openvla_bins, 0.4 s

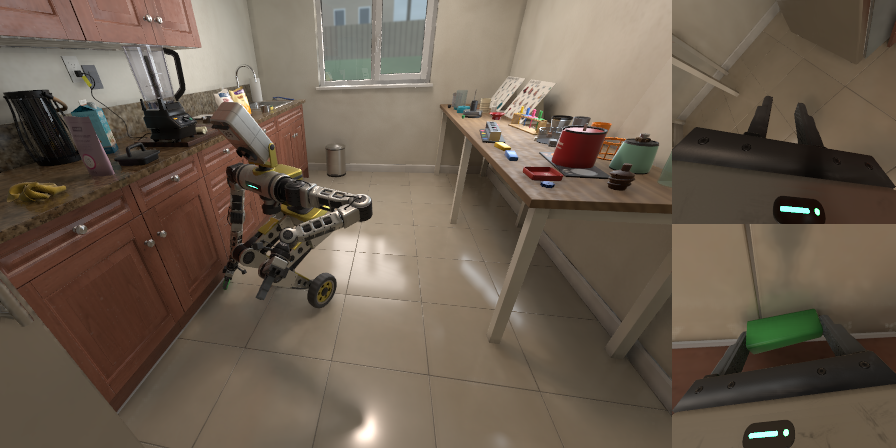R -717 379 1842, -42 81 41, 10 49 -86, 94. L -236 226 886, -35 85 -39, -41 24 88, 32. Base. Camera 1247, -4 -87 -50

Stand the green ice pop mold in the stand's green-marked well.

130 127 130 128 130 129 205 128 128 128 128 128 128 75 128 128 128
